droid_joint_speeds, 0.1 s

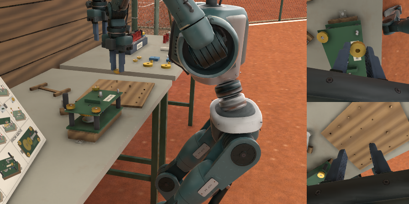R joints 132 50 -126 92 -64 88 66, 473 -303 260, -1 -1 -100, -53 -85 1, 42. L joints 146 -5 -133 105 -27 51 119, 355 -24 200, -1 0 -100, -85 53 0, 28. Torso joints 342. Base. Camera 143 1269 559, 6 -93 -35, -100 -7 2

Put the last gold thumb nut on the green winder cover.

[0.01, -0.01, 0.00, -0.01, 0.01, 0.01, 0.00, 0.62, -0.08, -0.02, -0.03, 0.02, -0.07, -0.09, 0.59, 0.83, -0.005, 0.000, 0.000, 0.00]
